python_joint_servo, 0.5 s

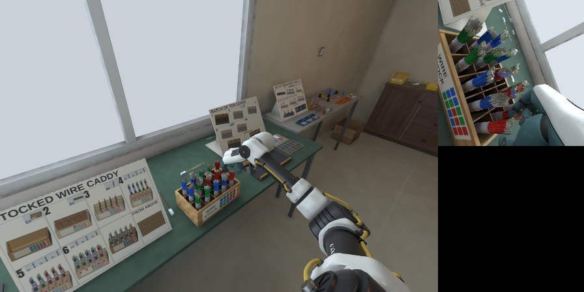R joints 16 56 93 63 -65 -37, 508 -515 934, 17 -25 -95, 84 55 0, 18, tips 14 24 124, 15 70 125, 6 43 72, -10 40 64, -21 38 57. Torso joints 349. Base. Head -40 32. Camera 77 -64 1470, 63 -55 -55, -64 -76 2
arm.servo_j([0.282, 0.978, 1.617, 1.095, -1.143, -0.654])
arm.gripper.move(0.018)
arm.move_thumb(0.014, 0.024, 0.124)
arm.move_index(0.015, 0.070, 0.125)
arm.move_middle(0.006, 0.043, 0.072)
arm.move_ring(-0.010, 0.040, 0.064)
arm.move_little(-0.021, 0.038, 0.057)
torso.move(0.349)
base.move(0.000, 0.000, 0.000)
head.move(-0.700, 0.551)

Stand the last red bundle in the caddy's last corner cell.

arm.servo_j([0.306, 1.020, 1.650, 1.125, -1.178, -0.618])
arm.gripper.move(0.028)
arm.move_thumb(0.015, 0.018, 0.124)
arm.move_index(0.015, 0.077, 0.125)
arm.move_middle(0.006, 0.043, 0.074)
arm.move_ring(-0.010, 0.040, 0.065)
arm.move_little(-0.021, 0.039, 0.059)
head.move(-0.698, 0.551)
